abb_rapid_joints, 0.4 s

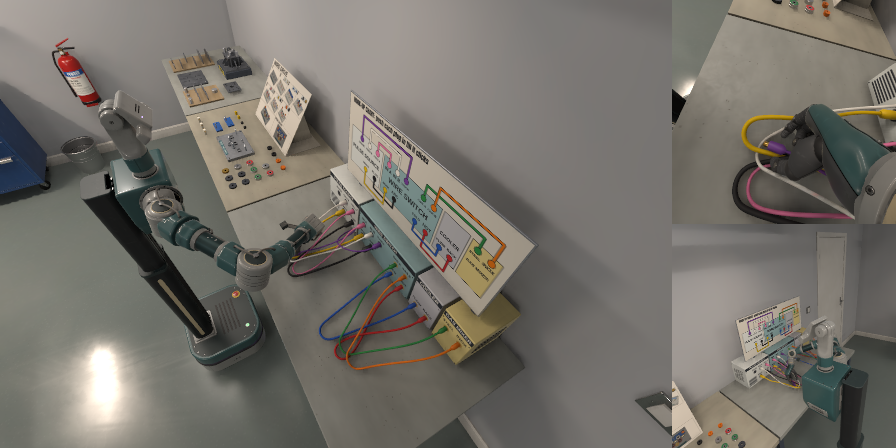R joints 82 61 -103 95 113 -62 -41, 447 -223 906, -36 -12 -93, 31 92 -24, 21, tips 15 21 124, 15 72 126, 7 44 74, -10 40 66, -22 39 59. Torso joints 751. Base. Camera 209 -992 1979, 32 57 -76, 88 -48 1
MoveAbsJ [81.7,61.3,-103.2,94.8,113.1,-61.8,-40.9], vmax, fine, tool0;
g_MoveTo 21.3;
Set_thumb [15.1,21.4,124.2];
Set_index [15.4,71.9,125.8];
Set_middle [6.7,43.6,73.8];
Set_ring [-9.8,40.2,66.0];
Set_little [-21.6,39.4,59.2];
Set_torso [751.2];
Set_base [0.0,0.0,0.0];

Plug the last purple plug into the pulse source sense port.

MoveAbsJ [78.1,62.2,-103.1,96.1,110.3,-55.8,-44.9], vmax, fine, tool0;
g_MoveTo 8.6;
Set_thumb [15.2,26.0,124.2];
Set_index [15.5,66.8,125.1];
Set_middle [5.7,43.6,74.8];
Set_ring [-10.8,40.2,66.0];
Set_little [-20.6,39.4,59.2];
Set_base [0.1,0.0,0.0];
